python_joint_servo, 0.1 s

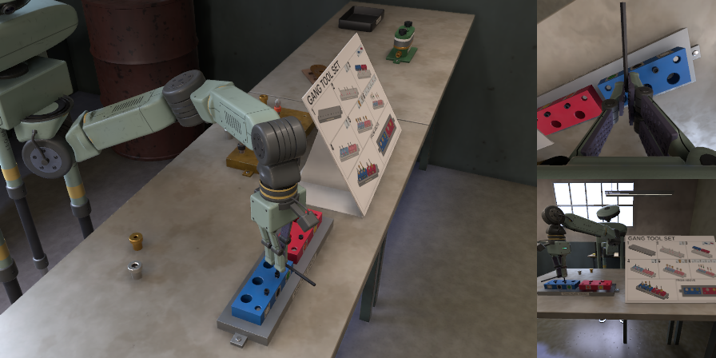R joints -25 112 90 64 70 99 -16, 834 -98 100, 0 0 -100, -42 -91 0, 4. Torso joints 570. Base. Camera 1118 -765 767, -34 75 -56, 91 41 -1
arm.servo_j([-0.433, 1.957, 1.574, 1.113, 1.219, 1.732, -0.275])
arm.gripper.move(0.004)
torso.move(0.570)
base.move(0.000, 0.000, 0.000)

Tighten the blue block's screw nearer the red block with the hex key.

arm.servo_j([-0.438, 1.984, 1.616, 1.117, 1.174, 1.706, -0.789])
arm.gripper.move(0.000)
